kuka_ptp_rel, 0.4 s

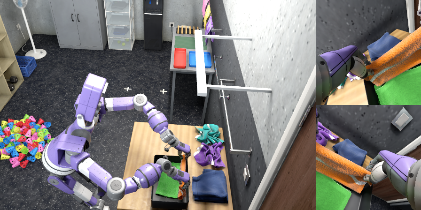R joints 107 38 -82 81 48 -61 53, 684 -173 949, 10 0 -99, 99 -2 10, 5, tips 15 34 125, 22 54 126, 2 53 127, -13 48 122. L joints 123 16 -114 71 59 -50 73, 689 35 929, 10 0 -99, -99 3 -10, 3, tips 18 -35 125, 21 -55 127, 5 -52 126, -13 -47 122. Torso joints 418. Base. Camera 578 -1127 2391, -5 75 -66, 100 8 2

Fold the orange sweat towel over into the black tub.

R: PTP_REL {A1 -1.84, A2 0.22, A3 -0.33, A4 0.61, A5 -3.01, A6 1.91, A7 2.15}
R: GRIP(0.3)
L: PTP_REL {A1 -0.92, A2 -0.42, A3 -2.01, A4 -0.08, A5 -3.05, A6 1.87, A7 3.34}
L: GRIP(0.4)
SET_torso({t1 0.9})
